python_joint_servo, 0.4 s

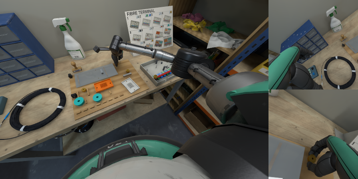R joints 73 21 -78 70 39 -67 61, 640 -66 935, 0 1 -100, 99 -10 0, 16, tips 16 31 124, 23 62 125, 6 64 125, -10 40 62, -21 39 57. L joints 94 86 -42 117 89 -105 37, 361 378 1301, 0 -1 -100, -99 -16 0, 96, tips 15 12 123, 21 -106 124, 4 -106 125, -13 -107 122, -28 -104 102. Torso joints 319. Base. Head -18 52. Camera 95 -23 1365, 54 -19 -82, -30 -95 2
right.servo_j([1.275, 0.359, -1.356, 1.226, 0.685, -1.174, 1.068])
right.gripper.move(0.016)
right.move_thumb(0.016, 0.031, 0.124)
right.move_index(0.023, 0.062, 0.125)
right.move_middle(0.006, 0.064, 0.125)
right.move_ring(-0.010, 0.040, 0.062)
right.move_little(-0.021, 0.039, 0.057)
left.servo_j([1.642, 1.505, -0.725, 2.038, 1.553, -1.833, 0.639])
left.gripper.move(0.096)
left.move_thumb(0.015, 0.012, 0.123)
left.move_index(0.021, -0.106, 0.124)
left.move_middle(0.004, -0.106, 0.125)
left.move_ring(-0.013, -0.107, 0.122)
left.move_little(-0.028, -0.104, 0.102)
torso.move(0.319)
base.move(0.000, 0.000, 0.000)
head.move(-0.307, 0.906)

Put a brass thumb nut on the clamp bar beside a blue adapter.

right.servo_j([1.291, 0.363, -1.343, 1.241, 0.698, -1.200, 1.057])
right.gripper.move(0.001)
right.move_thumb(0.015, 0.041, 0.121)
right.move_index(0.022, 0.057, 0.124)
right.move_middle(0.006, 0.057, 0.123)
right.move_ring(-0.010, 0.040, 0.058)
right.move_little(-0.021, 0.039, 0.053)
